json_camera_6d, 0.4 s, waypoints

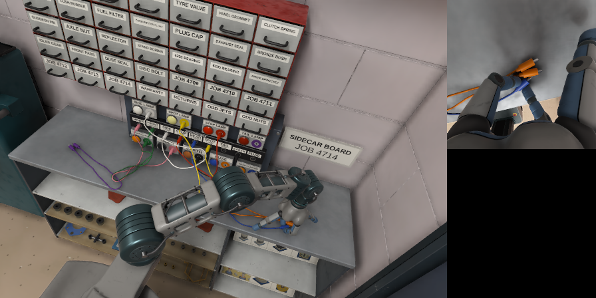R 235 294 1078, -14 70 70, 21 71 -67, 10, tips 0 -14 158, 124 0 138, 0 15 157, -124 0 138. Base. Camera 1644, 14 -70 -70
{"arm": {"position": [0.235, 0.294, 1.078], "rotation": [0.969, -0.053, 0.243, 0.207, 0.713, -0.670], "gripper": 0.010, "thumb": [0.000, -0.014, 0.158], "index": [0.124, 0.000, 0.138], "middle": [0.000, 0.015, 0.157], "ring": [-0.124, 0.000, 0.138]}, "base": [0.000, 0.000, 0.000]}

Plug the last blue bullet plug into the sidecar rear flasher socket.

{"arm": {"position": [0.234, 0.298, 1.081], "rotation": [0.970, -0.041, 0.238, 0.195, 0.711, -0.675], "gripper": 0.000, "thumb": [0.000, -0.002, 0.151], "index": [0.115, 0.000, 0.146], "middle": [0.000, -0.003, 0.147], "ring": [-0.115, 0.000, 0.146]}, "base": [0.000, 0.000, 0.000]}
